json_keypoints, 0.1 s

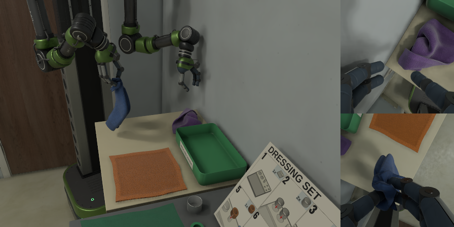R 421 -46 1102, 14 7 -99, 26 -96 -3, 0, tips 0 -19 143, 12 -4 144, -12 -4 144. L 397 359 991, 16 26 -95, 19 -95 -23, 40, tips 0 29 145, 12 -28 146, -12 -28 146. Base. Camera 1399 -403 1564, -73 47 -50, 53 85 2
{"right": {"points": [404.1, -54.3, 1220.9, 418.2, -36.8, 1102.6, 423.4, -56.1, 1102.1], "thumb": [0.0, -19.4, 142.7], "index": [11.5, -4.2, 144.5], "middle": [-11.5, -4.4, 144.1]}, "left": {"points": [378.6, 326.8, 1104.9, 403.3, 330.0, 983.7, 391.6, 387.2, 997.7], "thumb": [0.0, 29.4, 145.0], "index": [11.5, -28.0, 146.5], "middle": [-11.5, -27.6, 146.3]}, "base": [0.0, 0.0, 0.000]}

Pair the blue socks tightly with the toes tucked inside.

{"right": {"points": [407.9, -47.8, 1205.1, 416.7, -32.6, 1086.0, 421.9, -51.9, 1085.6], "thumb": [0.0, -1.9, 135.8], "index": [11.5, -18.4, 136.1], "middle": [-11.5, -18.1, 136.1]}, "left": {"points": [378.7, 326.8, 1104.8, 403.4, 329.7, 983.6, 391.7, 387.5, 997.8], "thumb": [0.0, 29.8, 145.4], "index": [11.5, -27.4, 146.4], "middle": [-11.5, -28.2, 146.3]}}
